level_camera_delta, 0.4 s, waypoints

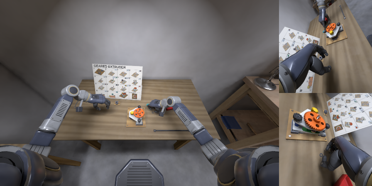R 111 707 400, 0 100 0, -82 0 57, 11, tips 17 28 107, 17 65 108, 6 43 74, -10 40 66, -22 39 59. L -258 605 367, 0 100 0, -94 0 -35, 39, tips 15 -20 124, 24 -74 125, 6 -73 125, -10 -40 66, -22 -39 60. Base. Head 0 50. Camera 732, 0 77 64, 100 0 0

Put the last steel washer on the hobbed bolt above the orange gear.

R501531498500500500499t500500500i500501500m500500500r500500499l500500500 L500500500500500500501t500500499m500500500r500500500l501500499 B500500500
